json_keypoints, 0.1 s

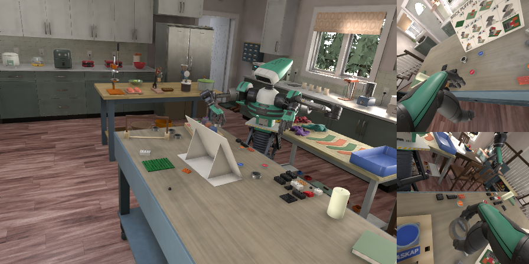R 505 -176 151, 0 -1 -100, -20 98 -1, 51, tips 15 14 124, 24 80 125, 6 80 125, -10 43 56, -22 41 51. L 441 272 194, -1 0 -100, -100 0 1, 65, tips 15 -7 124, 24 -86 126, 6 -87 125, -10 -41 66, -21 -39 60. Base. Camera 2204 705 770, -80 -49 -34, -54 84 8
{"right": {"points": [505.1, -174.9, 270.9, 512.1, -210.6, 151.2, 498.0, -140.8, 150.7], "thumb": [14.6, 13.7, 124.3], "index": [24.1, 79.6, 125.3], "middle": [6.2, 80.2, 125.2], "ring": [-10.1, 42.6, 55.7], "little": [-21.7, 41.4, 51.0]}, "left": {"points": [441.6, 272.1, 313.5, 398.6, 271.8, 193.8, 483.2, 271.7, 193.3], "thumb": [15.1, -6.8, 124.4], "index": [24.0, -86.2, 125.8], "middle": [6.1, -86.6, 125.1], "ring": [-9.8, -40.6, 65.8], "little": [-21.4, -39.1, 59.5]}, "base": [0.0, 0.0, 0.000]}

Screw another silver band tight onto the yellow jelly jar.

{"right": {"points": [500.2, -233.0, 265.1, 509.3, -260.9, 145.4, 489.6, -208.2, 144.8], "thumb": [16.6, 37.2, 120.3], "index": [22.9, 68.6, 124.4], "middle": [6.2, 68.2, 122.2], "ring": [-10.7, 42.2, 55.8], "little": [-21.3, 41.4, 51.1]}, "left": {"points": [441.5, 271.9, 313.6, 398.1, 271.7, 193.9, 483.4, 271.6, 193.4], "thumb": [15.1, -6.3, 123.7], "index": [23.9, -85.8, 125.8], "middle": [6.1, -87.0, 125.1], "little": [-21.3, -39.1, 58.9]}, "base": [-0.1, 0.0, 0.000]}
